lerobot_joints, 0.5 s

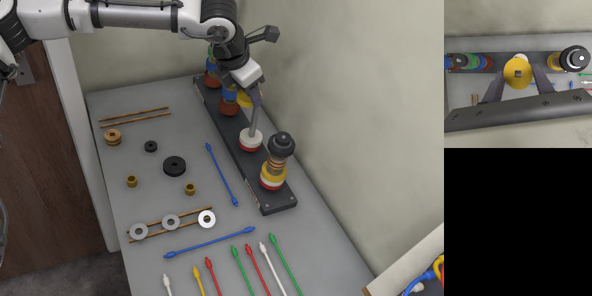R joints -50 106 86 101 -92 -69 145, 827 -55 1023, 40 -15 -90, -33 -94 1, 52. Torso joints 631. Base. Camera 250 -369 1555, 57 36 -74, 61 -79 8
{"j1.pos": -49.9, "j2.pos": 105.9, "j3.pos": 86.3, "j4.pos": 101.5, "j5.pos": -92.4, "j6.pos": -68.9, "j7.pos": 144.7, "grip.pos": 47, "t1.pos": 630.9, "forward.pos": 0.0, "left.pos": 0.0, "turn_left.pos": 0.0}

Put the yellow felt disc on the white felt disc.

{"j1.pos": -45.5, "j2.pos": 104.8, "j3.pos": 87.5, "j4.pos": 95.5, "j5.pos": -91.2, "j6.pos": -69.4, "j7.pos": 145.6, "grip.pos": 45, "t1.pos": 630.9, "forward.pos": 0.1, "left.pos": 0.0, "turn_left.pos": 0.0}
